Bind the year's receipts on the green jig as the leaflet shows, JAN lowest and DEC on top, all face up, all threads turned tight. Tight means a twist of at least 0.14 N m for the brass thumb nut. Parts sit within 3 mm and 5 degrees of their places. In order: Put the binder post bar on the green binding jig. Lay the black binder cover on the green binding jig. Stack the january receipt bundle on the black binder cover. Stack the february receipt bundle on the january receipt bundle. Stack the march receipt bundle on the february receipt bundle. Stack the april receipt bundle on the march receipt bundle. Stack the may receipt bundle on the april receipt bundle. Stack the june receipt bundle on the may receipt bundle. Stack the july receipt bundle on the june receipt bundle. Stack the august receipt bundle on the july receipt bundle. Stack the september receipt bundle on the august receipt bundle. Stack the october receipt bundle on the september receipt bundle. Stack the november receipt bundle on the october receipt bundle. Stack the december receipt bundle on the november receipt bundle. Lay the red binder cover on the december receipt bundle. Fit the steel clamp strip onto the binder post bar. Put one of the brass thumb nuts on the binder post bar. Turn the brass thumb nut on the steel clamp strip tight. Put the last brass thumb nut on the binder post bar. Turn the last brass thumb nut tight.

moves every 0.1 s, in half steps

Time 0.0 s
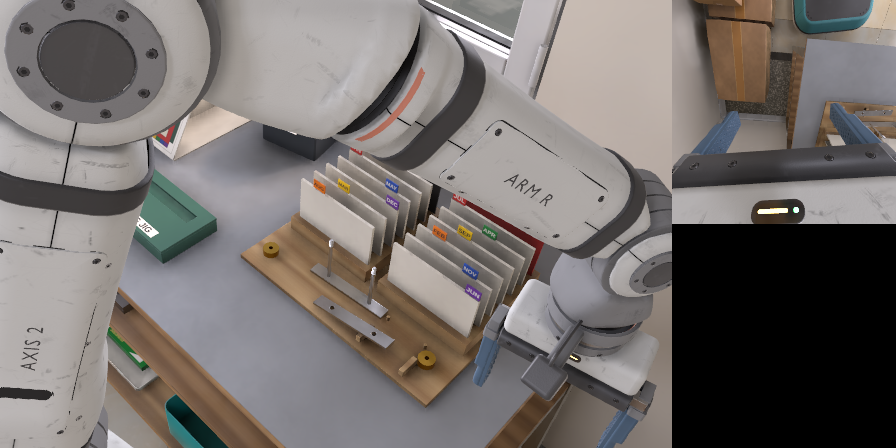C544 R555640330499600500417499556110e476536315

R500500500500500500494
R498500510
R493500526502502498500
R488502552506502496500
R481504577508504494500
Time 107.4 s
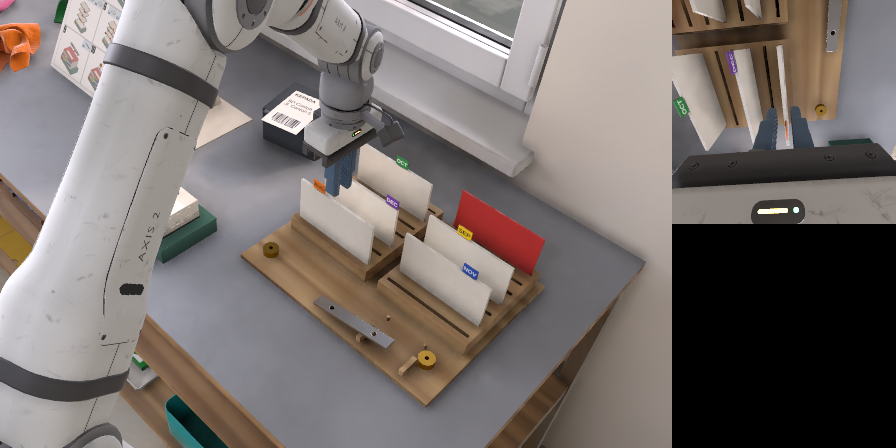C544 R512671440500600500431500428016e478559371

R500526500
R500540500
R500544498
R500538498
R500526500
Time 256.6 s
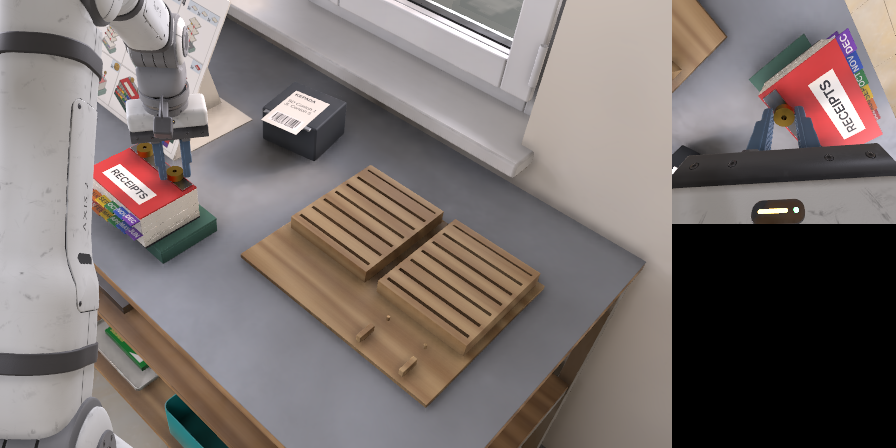C544 R449680453500600499401500485025e448563382

R500500500502606500500
R500500500502606500500
R500500500500608500500
R500500500500608502500
R500500500500608502500
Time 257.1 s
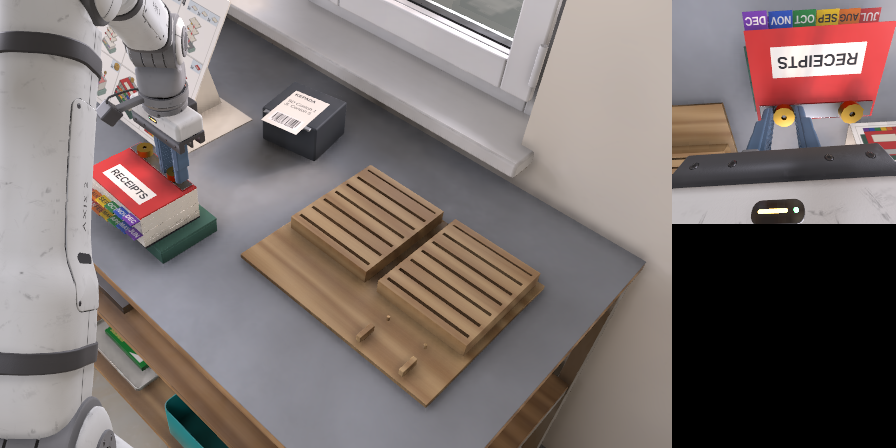C544 R449680454500600499433501574025e448562382

R502500500500606500500
R502500500500606500500
R502500500500608500500
R502500500500608500500
R502500500500606500500
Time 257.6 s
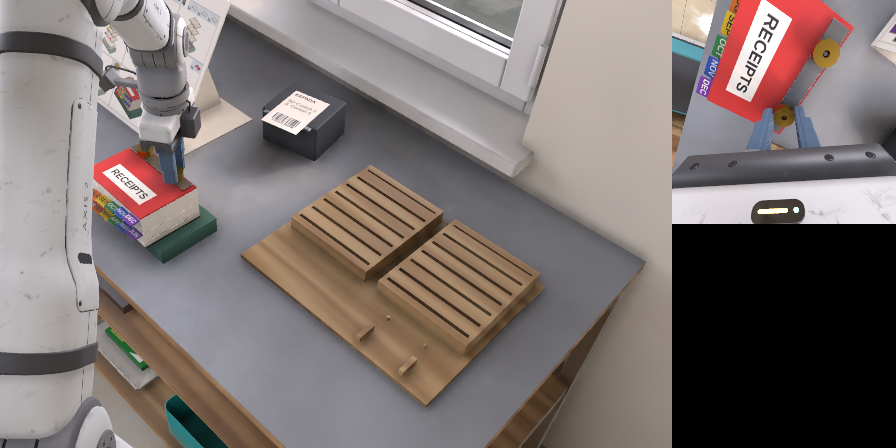C544 R449680454500600499525501597025e448563382

R502500498500606500500
R502500498500608500500
R502500498500608500500
R502500498500600500510
R500500498500568498507
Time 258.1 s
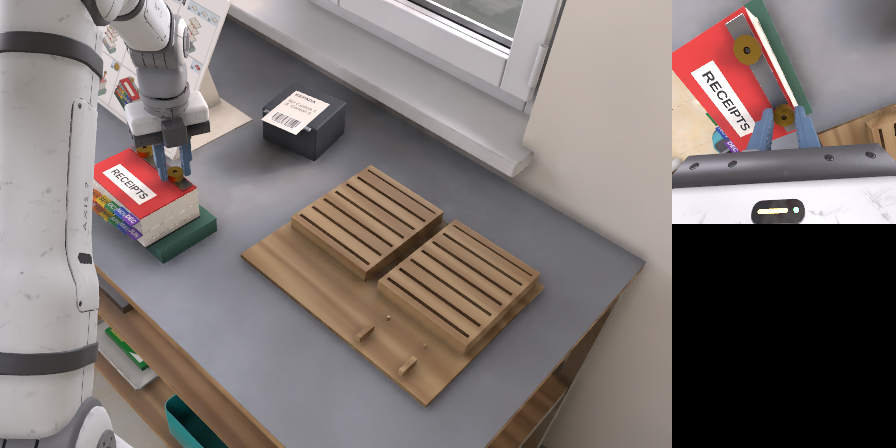C544 R449680454499600500594501534025e448562382

hold
R500500500500476500500
R500500500500434500500
R500498500500406500500
R500498500500394500500
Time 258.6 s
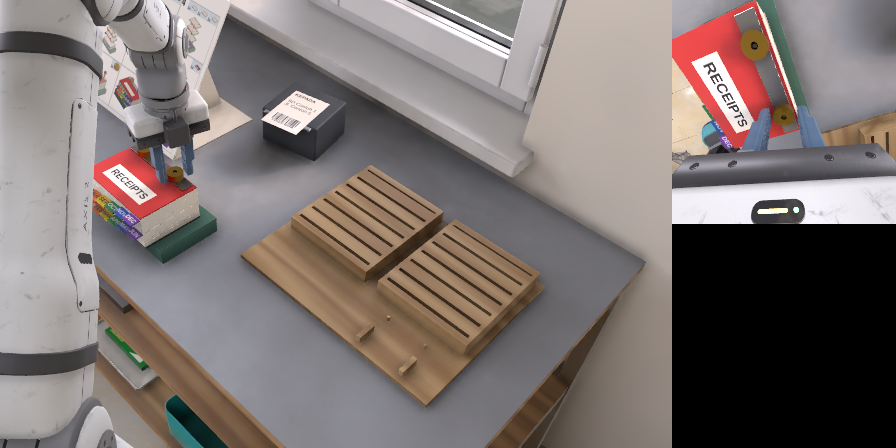C544 R449680454500600500580500560032e448562382

R500498500500390500500
R500500500500388500500
R500500500500388500500
R500500500500388500500
R500498500500388498500
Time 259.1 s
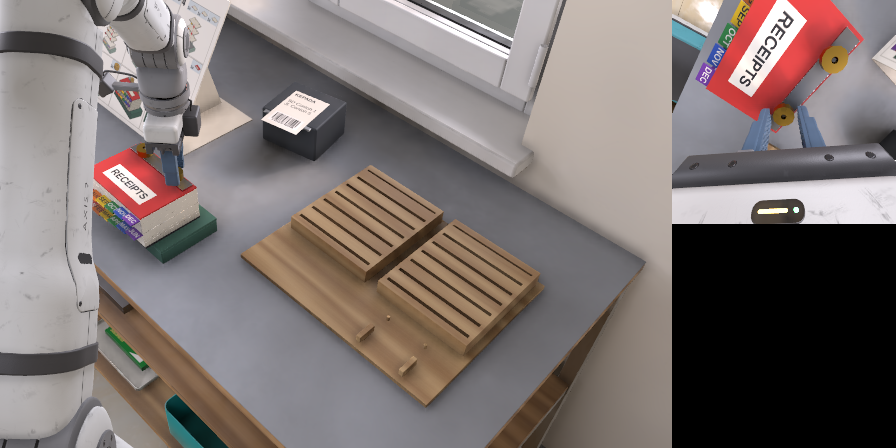C544 R449680454499600500491500600032e448562382

R500498500500388498500
R500498500500388500500
R500500500500388500500
R500500500500388500500
R498500498500388500500
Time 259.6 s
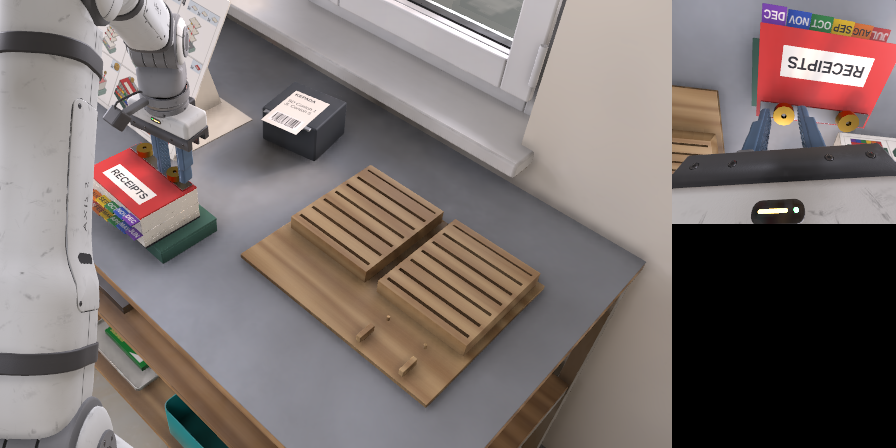C544 R449680454500600500410500543032e448562382

R500498498500388500500
R500498500500388500500
R500498500500388498500
R500500500500392498485
R500500500500416500500
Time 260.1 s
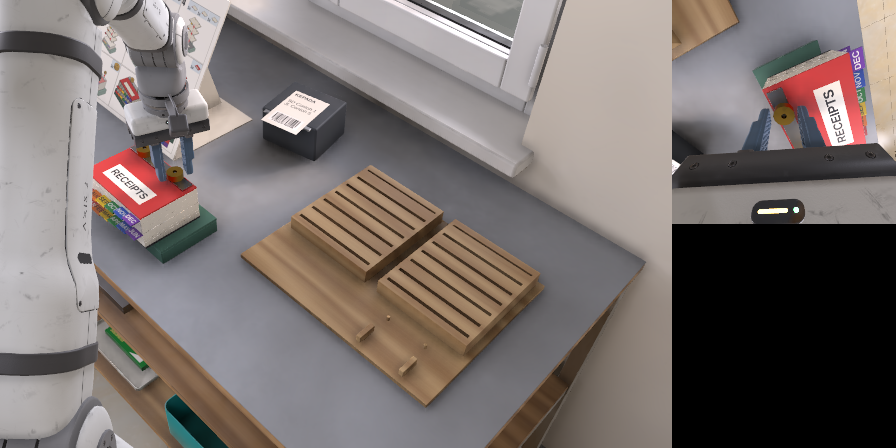C544 R449680454500600500416500446032e448562382

R500500500500446500500
R500500500500474500500
hold
R500500500500500500492
hold
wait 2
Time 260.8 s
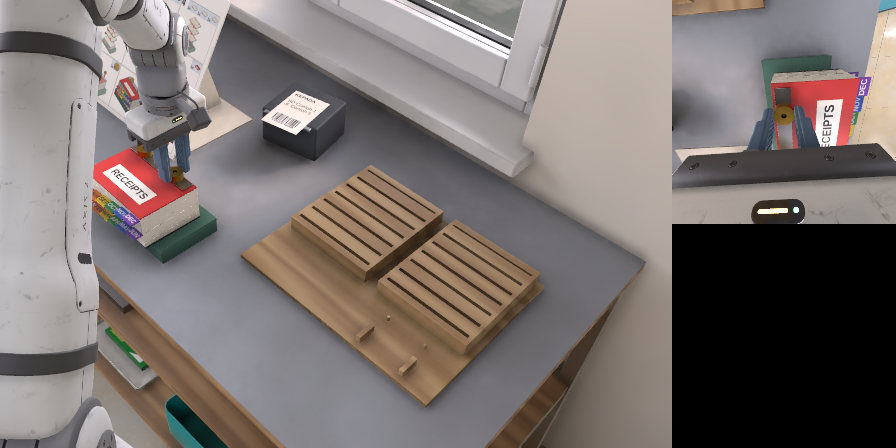C544 R449680454500600499432499426024e448562382

R500502500500534500500
R500502500500572500500
R500504500500594500500
R500506500500606500500
R500506500500610500500
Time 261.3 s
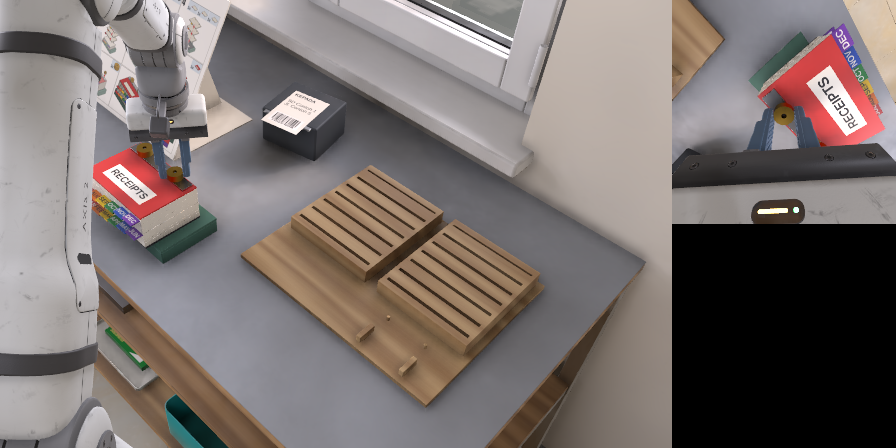C544 R449680454500600500400500491024e448562382

R500506500500612500500
R500506500500612502500
R500506500500612502500
R500506500500612500500
R500504500500612500500
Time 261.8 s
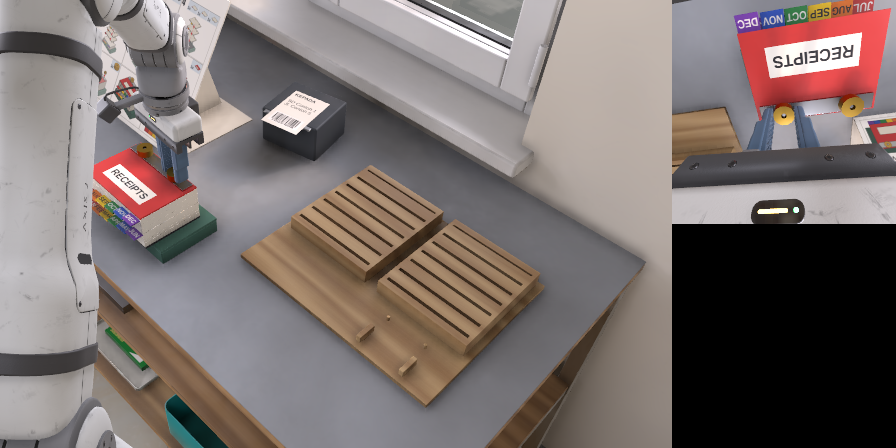C544 R449680454500600499440501580024e448562382

R500504500500612500500
R498504500500612502500
R498504500500612500500
R500504500500614500500
R500504500500614500500
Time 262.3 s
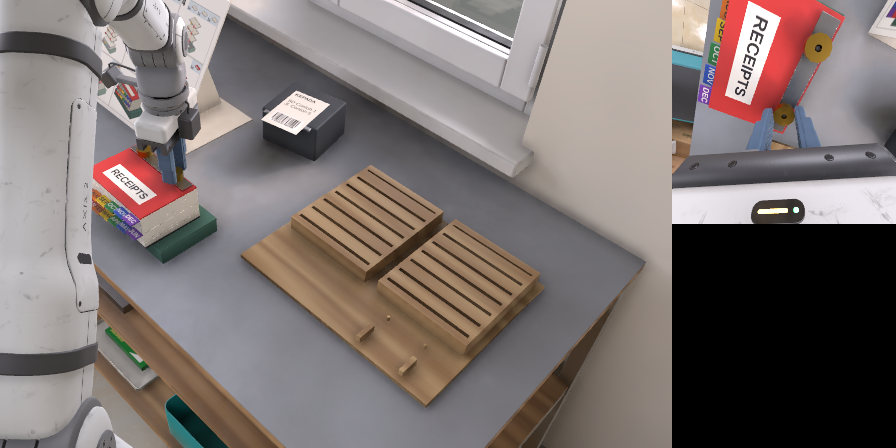C544 R449680454500600499537501593026e448563382

R500504500500608500500
R500502500500568500500
R500502500502526500500
hold
R500502500500504500500
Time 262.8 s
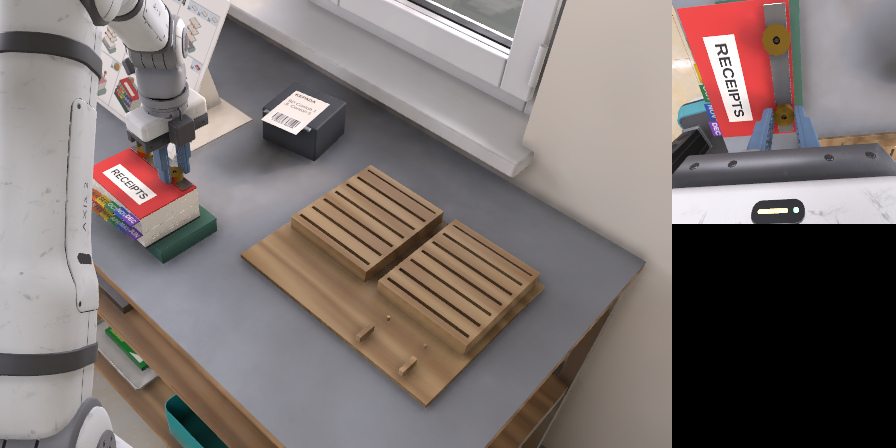C544 R449680454500600500570500571025e448562382

hold
hold
R500502500500502500511
hold
hold
hold
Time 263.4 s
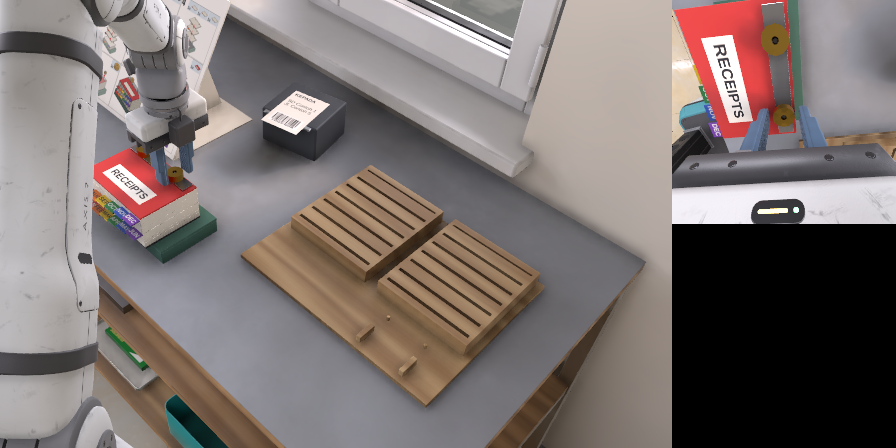C544 R449681454500600499571500571036e448563382

R500496500500500500514
R500482500
R500464500
R500438500
R500420500
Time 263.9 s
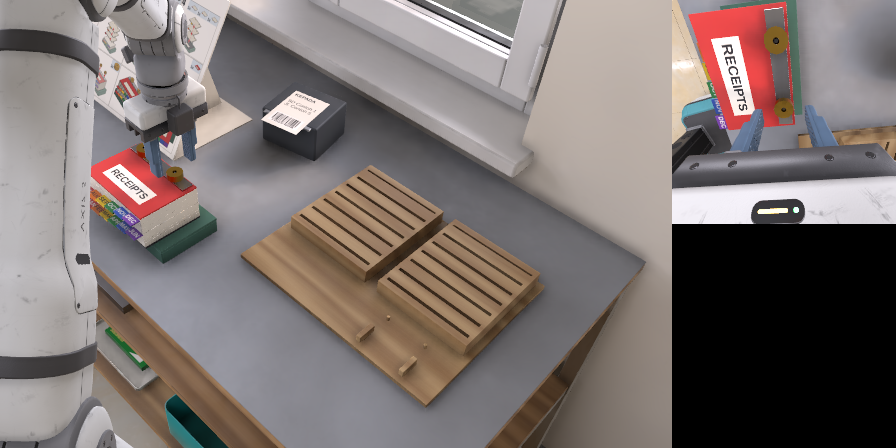C544 R449673454500600499571500571050e448559379

R500416500
R500424500
R500444500
R500466500
R500484500
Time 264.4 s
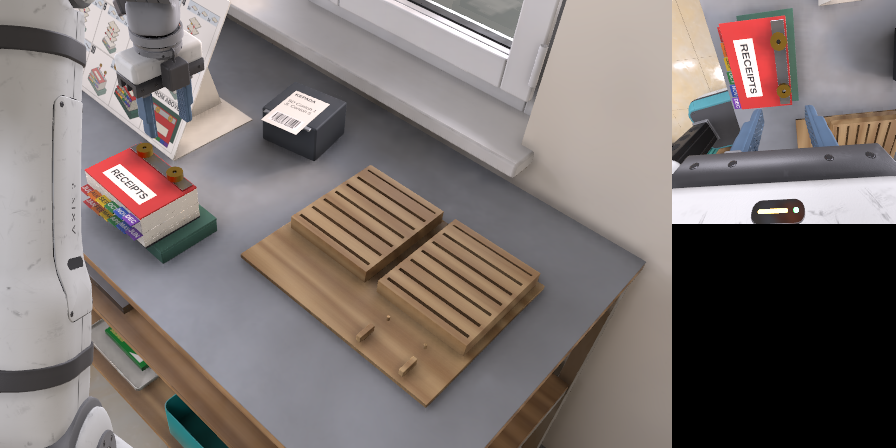C544 R449656454500600500571500571050e448553372

hold
hold
hold
hold
hold
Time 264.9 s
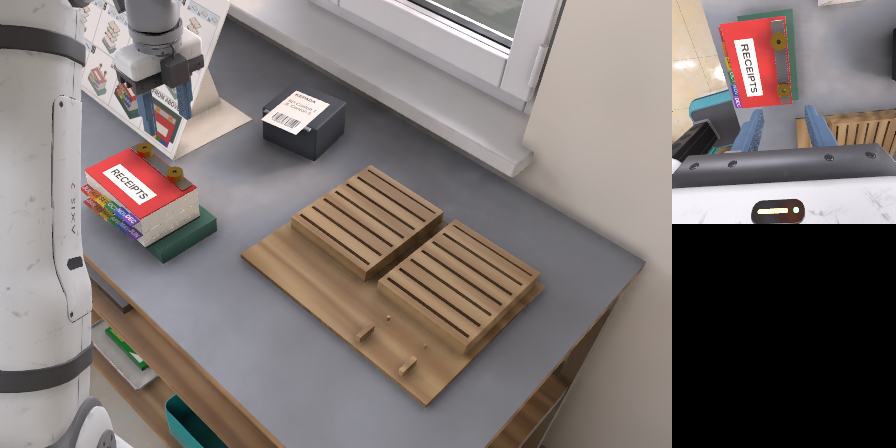C544 R449656453500600499571500571050e448553372

hold
hold
hold
hold
hold
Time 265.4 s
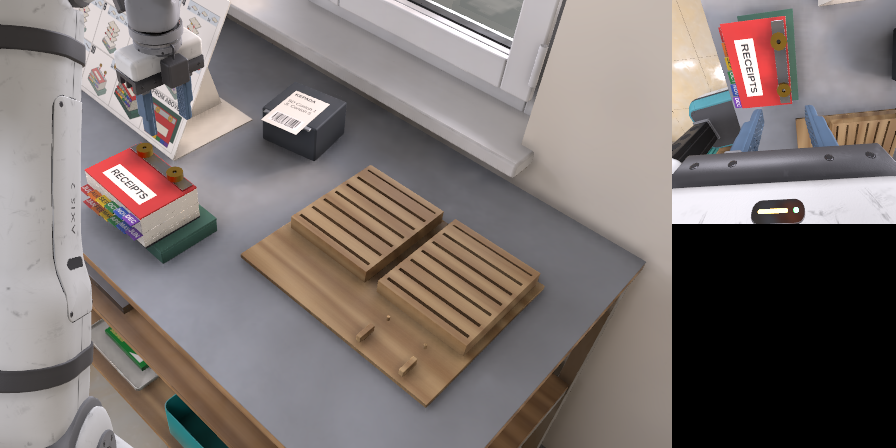C544 R449656453500600499571500571050e448553372

done
